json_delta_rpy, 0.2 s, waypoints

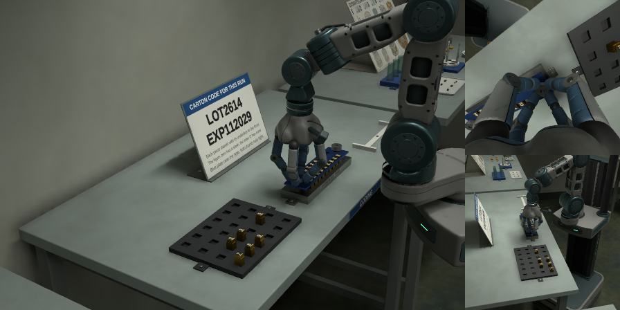R 430 -58 960, 1 0 -100, 90 -44 1, 19, tips 0 -20 156, 19 0 157, 0 18 157, -19 0 157. Base. Camera 706 1186 1604, -9 -90 -42, -99 11 -3

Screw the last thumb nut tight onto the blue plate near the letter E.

{"arm": {"position": {"x": -1.3, "y": 1.0, "z": 0.1}, "rotation": {"roll": 0.2, "pitch": 0.2, "yaw": -27.5}, "grip": 0.02, "thumb": {"thumb_x": 0.0, "thumb_y": 28.3, "thumb_z": -17.4}, "index": {"index_x": -41.2, "index_y": 0.0, "index_z": -30.5}, "middle": {"middle_x": 0.0, "middle_y": -39.0, "middle_z": -31.0}, "ring": {"ring_x": 43.3, "ring_y": 0.0, "ring_z": -32.8}}}
